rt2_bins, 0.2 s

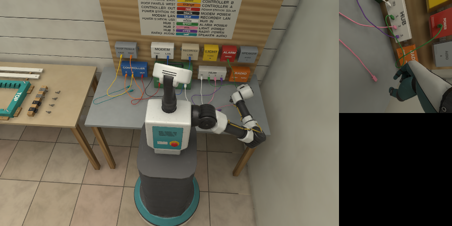R 463 -518 934, 17 -48 -86, 95 32 1, 13, tips 15 27 124, 15 67 125, 7 43 74, -10 40 66, -21 39 60. Base. Camera -655 -34 2168, 60 2 -80, 6 -100 1

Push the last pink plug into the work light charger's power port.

0 132 128 109 130 125 116 220 128 128 128 128 128 128 128 128 128 128 128 128 128 128 128 128 128 128
